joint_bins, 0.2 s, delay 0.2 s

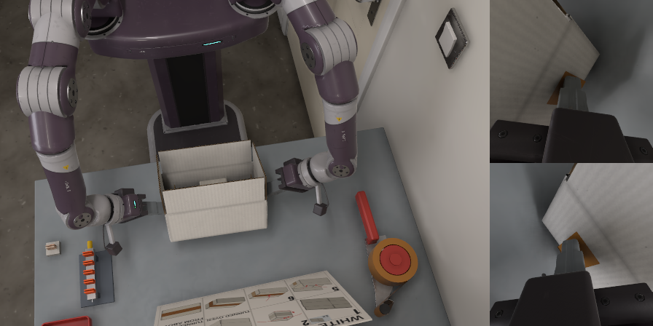R joints 11 67 17 73 -129 -58 -48, 469 -117 77, -15 70 -70, 13 71 69, 0. L joints 16 61 29 67 -126 -58 -58, 470 147 76, -5 -73 -68, -6 68 -73, 0. Torso joints 799. Base. Camera 895 4 1205, -41 9 -91, 18 98 1

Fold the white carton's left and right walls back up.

126 146 119 112 116 108 157 0 128 144 118 117 114 113 156 0 128 128 128 128
